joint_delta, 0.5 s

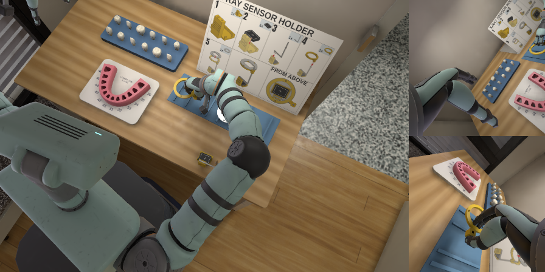R joints 126 34 -119 83 -25 36 107, 542 49 70, 0 1 -100, 1 100 1, 27, tips 13 20 104, 18 58 105, 3 60 105. L joints -7 100 71 110 144 -124 72, 385 409 349, 0 0 -100, -100 0 0, 81, tips 13 10 103, 18 -89 104, 3 -90 105. Torso joints 152. Base. Camera 228 -260 961, 24 20 -95, 65 -76 0

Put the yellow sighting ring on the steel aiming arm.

R626679467690482543498484t501512498i500490498m500497500 L500500499500499501499500 B500500500
